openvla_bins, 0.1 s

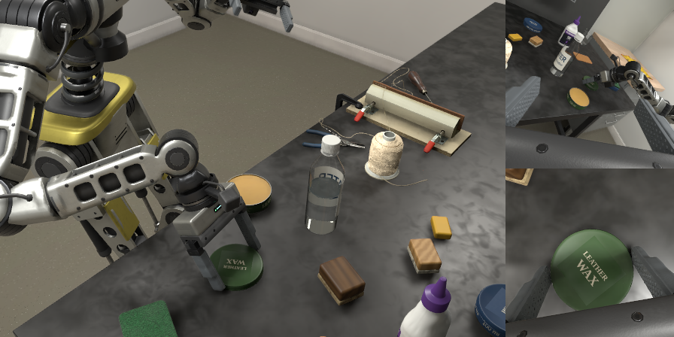R -28 154 818, 41 85 33, -56 52 -65, 93. L 22 -317 1039, 14 75 -65, -90 -17 -40, 110. Camera 649, 1 -78 -63

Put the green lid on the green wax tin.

128 125 125 128 128 128 199 128 128 128 128 128 128 255
